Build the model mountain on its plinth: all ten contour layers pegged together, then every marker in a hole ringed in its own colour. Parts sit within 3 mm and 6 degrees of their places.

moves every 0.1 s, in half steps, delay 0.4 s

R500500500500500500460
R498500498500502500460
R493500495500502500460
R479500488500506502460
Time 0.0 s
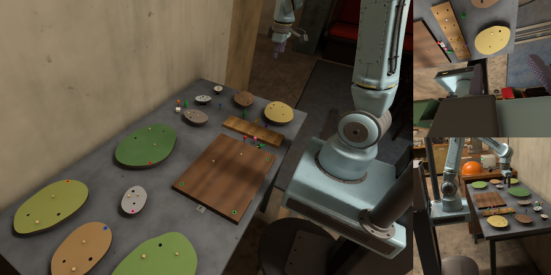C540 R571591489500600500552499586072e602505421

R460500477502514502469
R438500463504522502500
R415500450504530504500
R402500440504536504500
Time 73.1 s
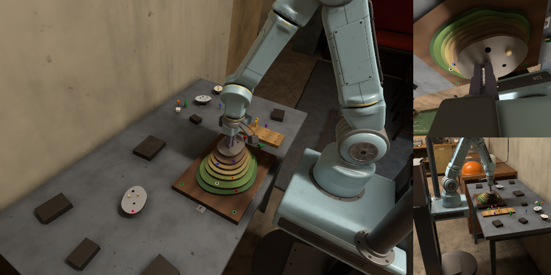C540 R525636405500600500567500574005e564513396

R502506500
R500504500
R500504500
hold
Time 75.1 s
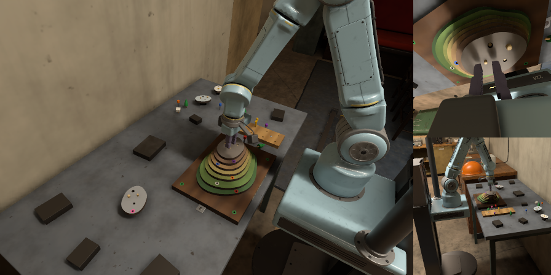C540 R524634404500600500566500575017e565513395

R404502445500480500500
R398502442500478500500
R396500442500478500500
R396500442500478500500
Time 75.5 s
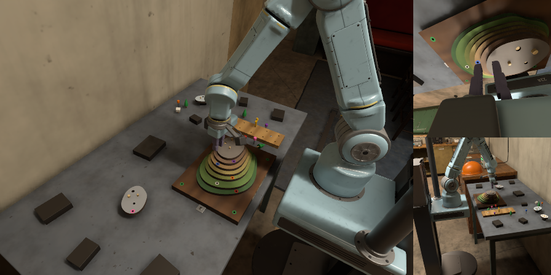C540 R511633396500600500559500580017e561515393

R398500442500480502500
R398502442500480502500
R396510442498478500500
R398524444498480500500
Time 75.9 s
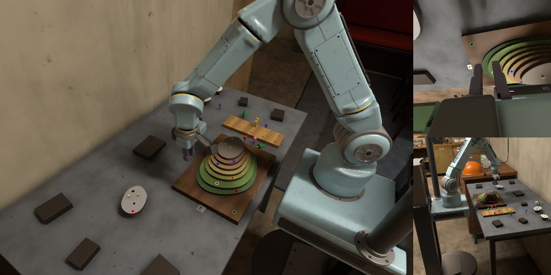C540 R488633384501600501545499589017e548523388

R409540449500482502500
R423552455500484502500
R445556470500488502500
R466550484500494502500
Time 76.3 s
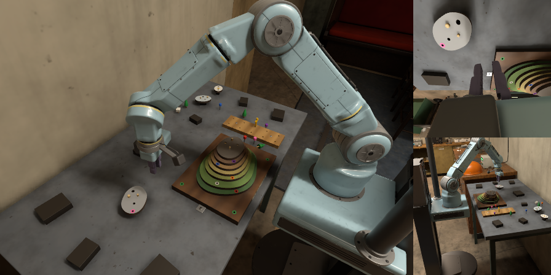C540 R466635371501600500530499595017e534535383

R483534492
R494518499500500500500
R500506502
hold
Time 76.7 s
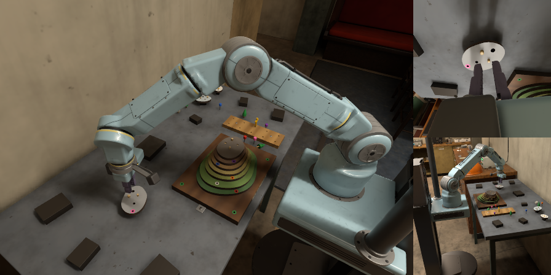C540 R451646362500600500520499598017e522553377

hold
R500500500
hold
hold
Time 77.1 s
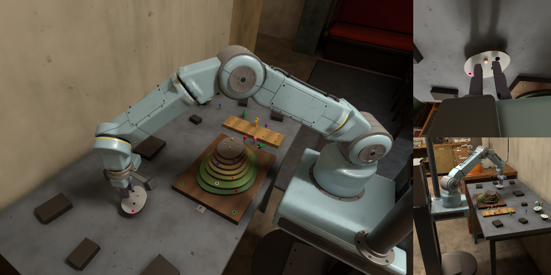C540 R450649362500600500520499598017e519557376

hold
R500504502
R500510502
R500514502
R500514502
R502514502
R500510502
R500506500502498502500
